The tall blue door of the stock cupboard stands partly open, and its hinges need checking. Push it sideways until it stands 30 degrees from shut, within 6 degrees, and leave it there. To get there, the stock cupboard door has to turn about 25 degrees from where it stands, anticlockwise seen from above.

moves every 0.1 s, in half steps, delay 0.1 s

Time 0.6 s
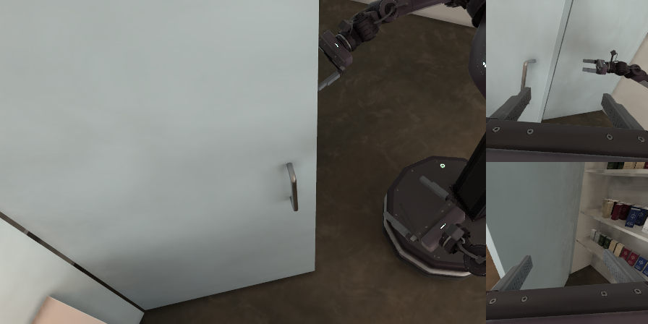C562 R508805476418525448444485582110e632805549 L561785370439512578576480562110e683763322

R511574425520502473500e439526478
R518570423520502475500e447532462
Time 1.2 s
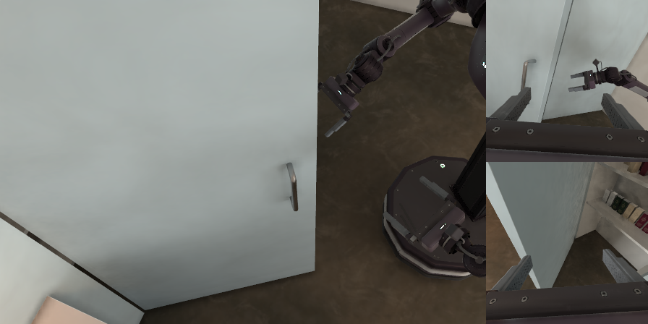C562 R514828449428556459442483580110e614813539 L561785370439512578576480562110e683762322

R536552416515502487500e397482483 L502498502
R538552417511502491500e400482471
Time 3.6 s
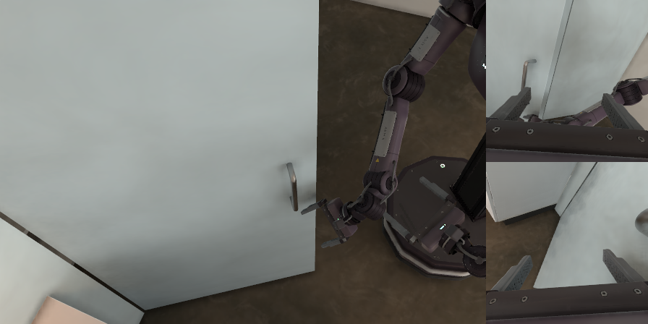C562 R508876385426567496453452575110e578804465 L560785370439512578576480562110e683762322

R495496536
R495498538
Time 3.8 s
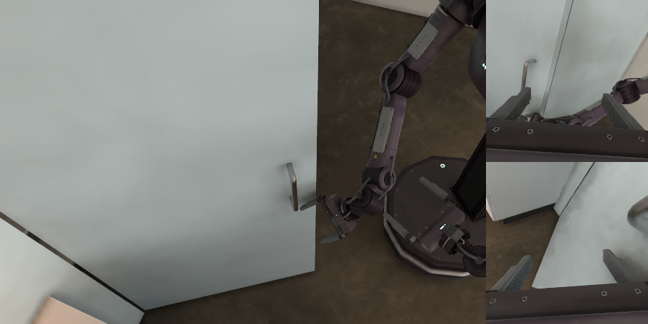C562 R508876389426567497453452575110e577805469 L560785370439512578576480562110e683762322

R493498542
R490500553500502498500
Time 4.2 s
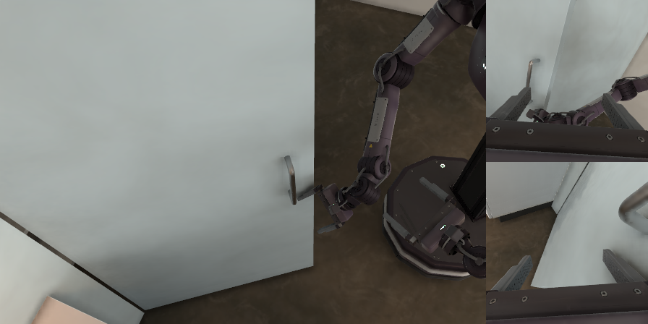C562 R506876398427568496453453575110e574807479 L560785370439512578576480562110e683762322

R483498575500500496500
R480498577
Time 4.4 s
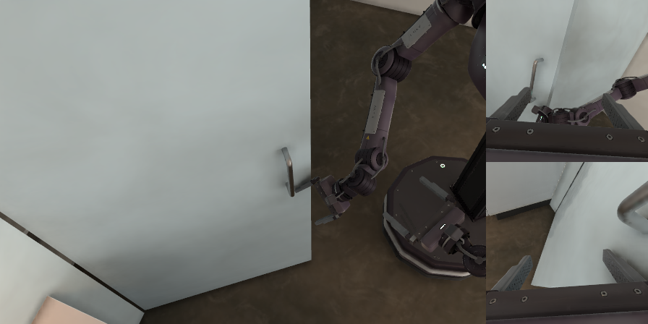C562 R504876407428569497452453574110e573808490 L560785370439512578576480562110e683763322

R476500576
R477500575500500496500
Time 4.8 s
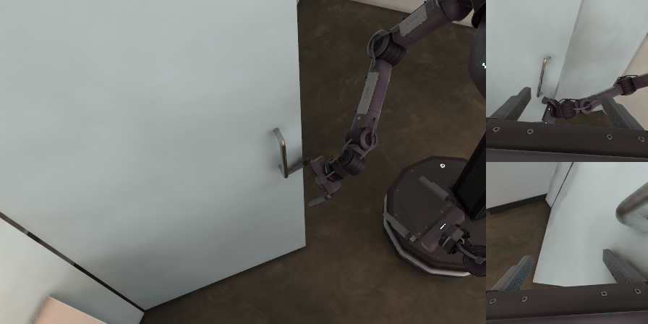C562 R499876422429570497451454574110e572808501 L560785370439512578576480562110e683762322

R473498574e513502547
R473500574500500496500e511498545
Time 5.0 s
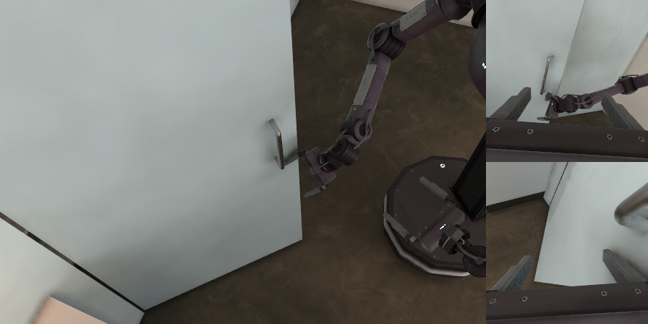C562 R496876429430571496451455575110e573808507 L560785370439512578576480562110e683762322

R471498574e507496541
R469498572500502498500
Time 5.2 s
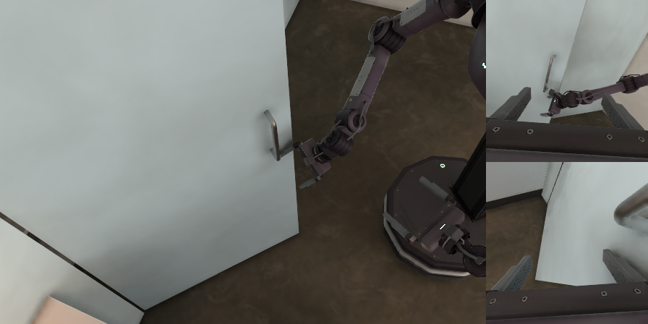C562 R492876439431572496449456574110e575808515 L560785370439512578576480562110e683762322

R467498572500502496500
R467498566
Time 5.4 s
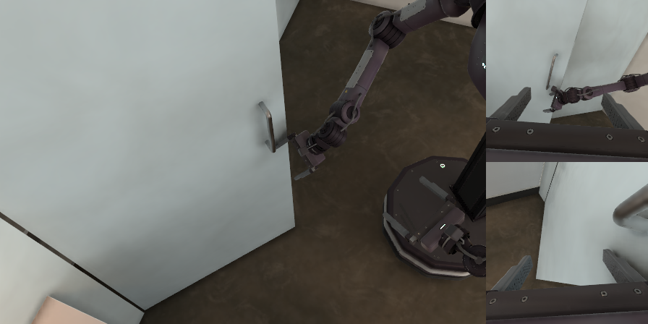C562 R489876445432573496449456574110e575807518 L560785370439512578576480562110e683762322

R467498562500502498500
R472498554
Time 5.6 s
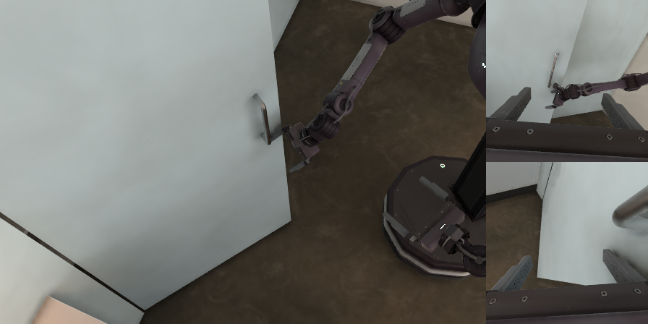C562 R485876452433574497449457574110e575806521 L560785370439512578576480562110e683762322

R475498546500500498500
R477498540
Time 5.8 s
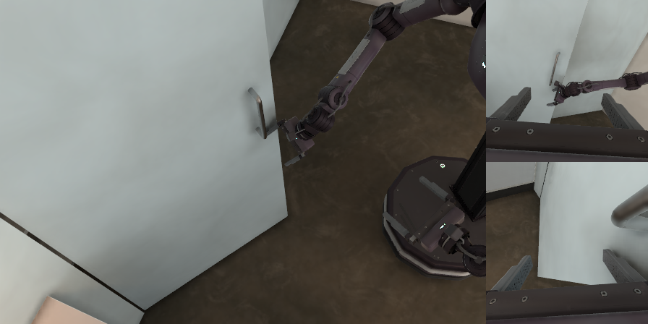C562 R482876458433574497449457574110e575805524 L560785370439512578576480562110e683762322

R479496537500500498500
R482496531
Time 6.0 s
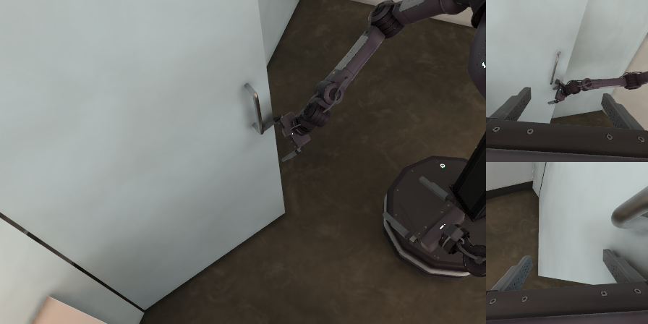C562 R479876463434575497448458574110e575804526 L560785370439512578576480562110e683762322

R484498527e500500498
R486498521
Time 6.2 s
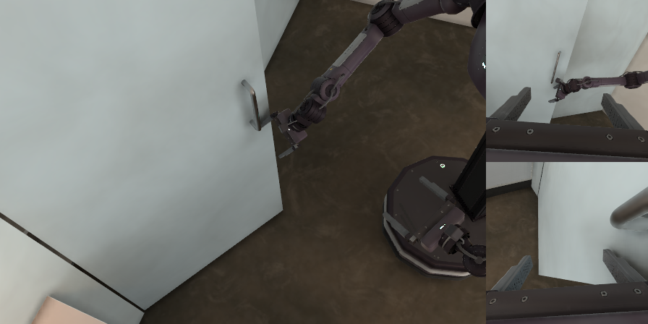C562 R477875465434575497448458574110e575803526 L560785370439512578576480562110e683762322

R493498516
R495498512
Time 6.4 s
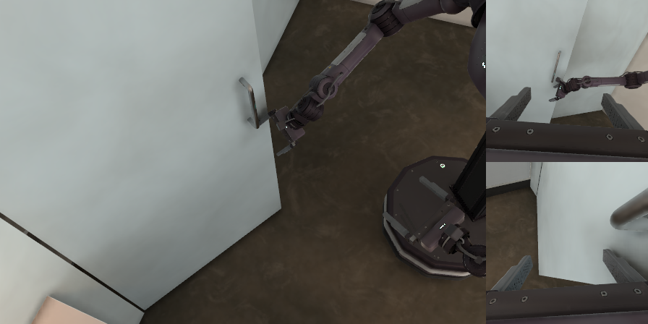C562 R475875467434575497448458574110e575803527 L560785370439512578576480562110e683762322

R497498508500500498500
R498498504
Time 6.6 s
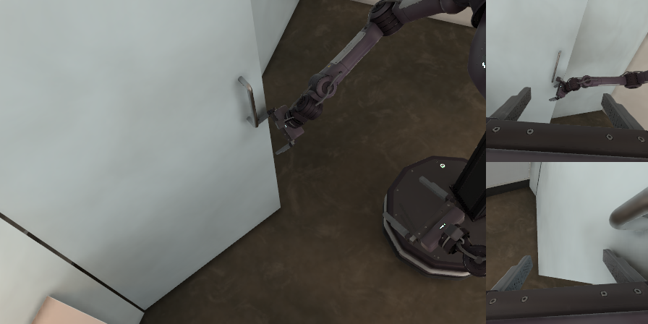C562 R475875468434575497448458574110e575803527 L560785370439512578576480562110e683762322

hold
hold
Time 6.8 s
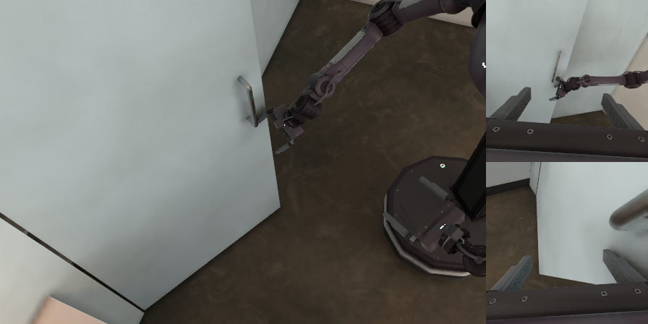C562 R475875468435576497448458574110e575803526 L560785370439512578576480562110e683762322

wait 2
R504498502
R504498504
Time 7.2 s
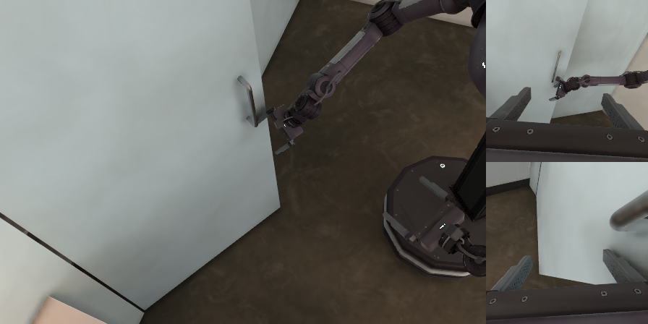C562 R475875468435576497448458574110e575803526 L560785370439512578576480562110e683762322

hold
hold
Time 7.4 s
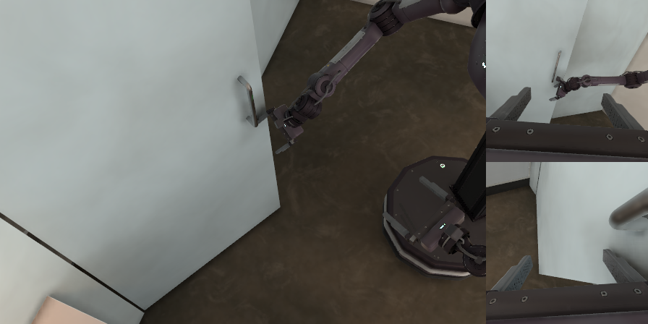C562 R475875468435576497448458574110e575803527 L560785370439512578576480562110e683762322

R504498498
R517496483
R535496464
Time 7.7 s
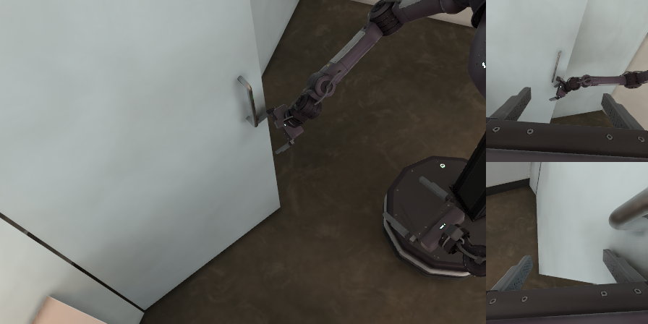C562 R475875468435576497448458574110e575803527 L560785370439512578576480562110e683762322

R553494454
R568488451
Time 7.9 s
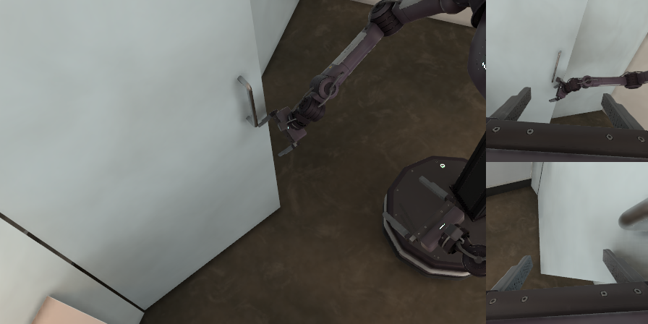C562 R479875464435576497448458574110e576804527 L560785370439512578576480562110e683762322

R577482461
R582478474e522506522
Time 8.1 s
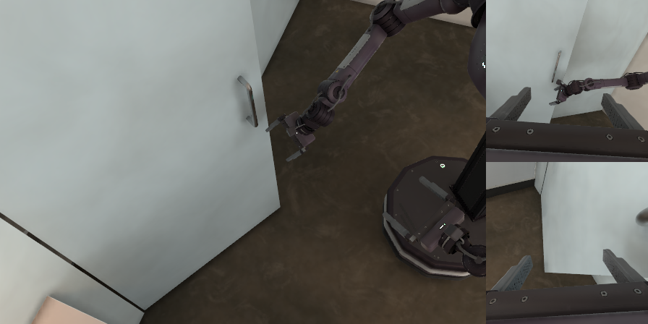C562 R486874459435576497448458574110e577805527 L560785370439512578576480562110e683762322

R585474492e526500532
R582470506e523492540
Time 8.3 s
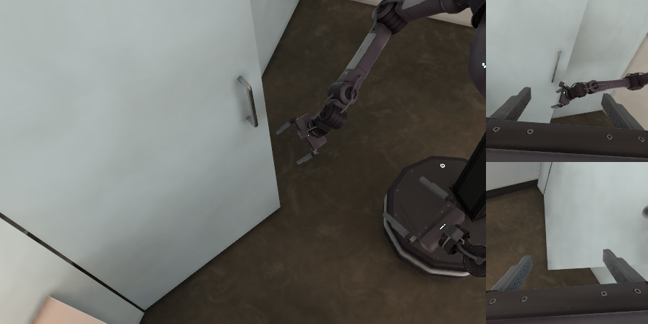C562 R498871455435576497448458574110e581805532 L560785370439512578576480562110e683762322

R567472515e517486537
R551478518e514486531
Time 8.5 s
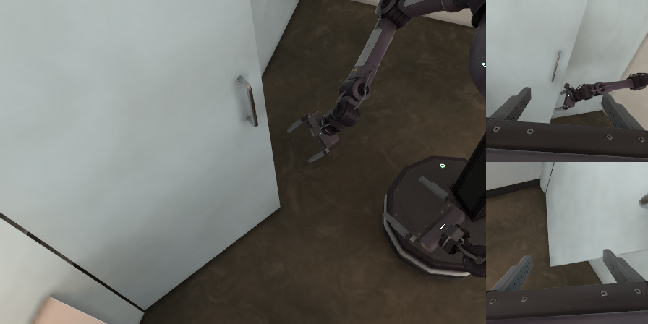C562 R504868456435576497448458574110e582804535 L560785370439512578576480562110e683762322

R527488512e507492517
Re502500502
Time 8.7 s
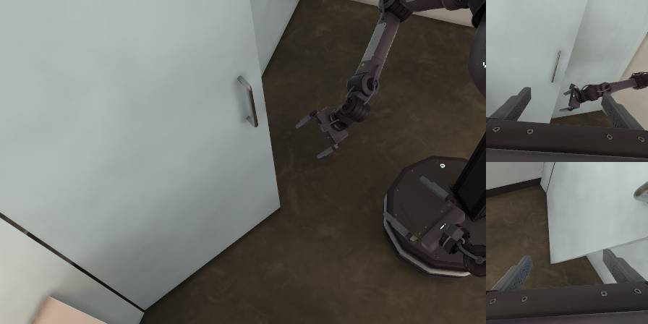C562 R510865457435576497448458574110e584802539 L561785370439512578576480562110e683762322

hold
hold
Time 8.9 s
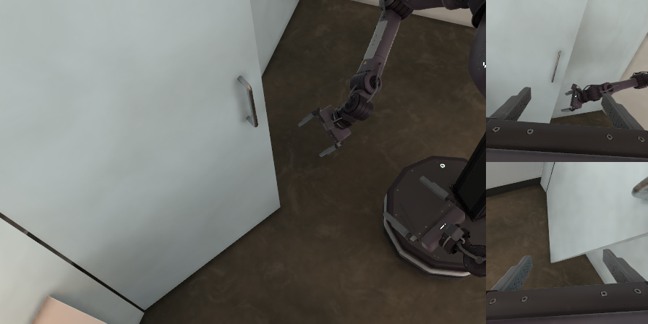C562 R511865458435576497448458574110e584802539 L560785370439512578576480562110e683763322

R502498502
hold
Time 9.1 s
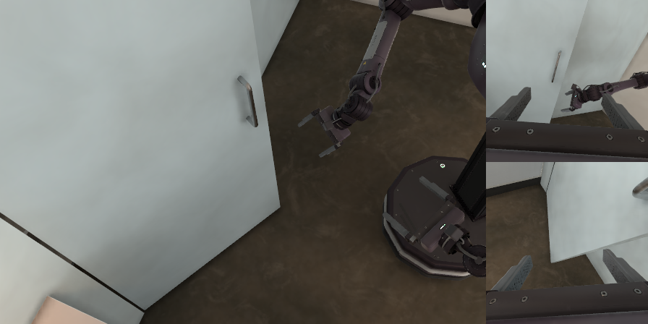C562 R511865458435576497448458574110e584802539 L560785370439512578576480562110e683763322

hold
hold
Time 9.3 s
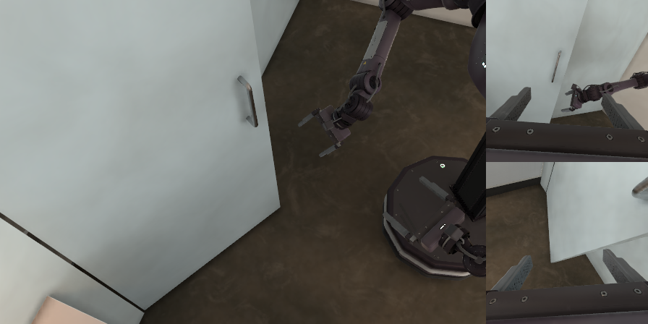C562 R511865458435576497448458574110e584802540 L560785370439512578576480562110e683762322

hold
hold
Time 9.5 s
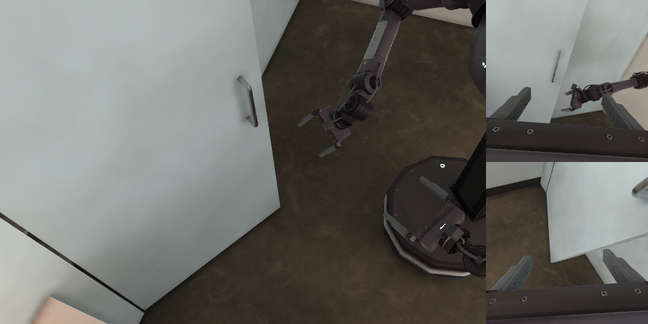C562 R511865458435576497448458574110e584802540 L560785370439512578576480562110e683762322

hold
hold
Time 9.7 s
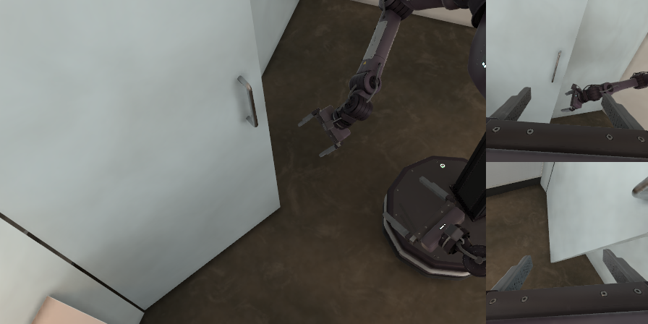C562 R511865458435576497448458574110e584802539 L560785370439512578576480562110e683763322

hold
hold
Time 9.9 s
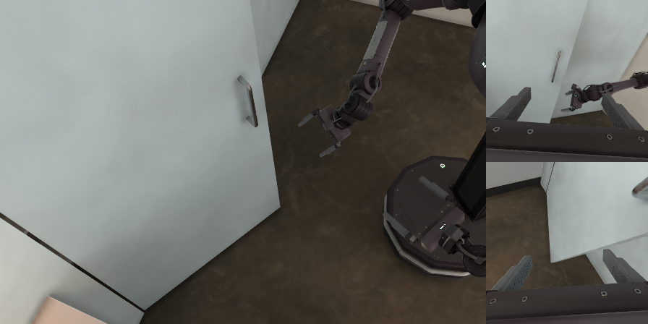C562 R511865458435576497448458574110e584802539 L560785370439512578576480562110e683763322

done
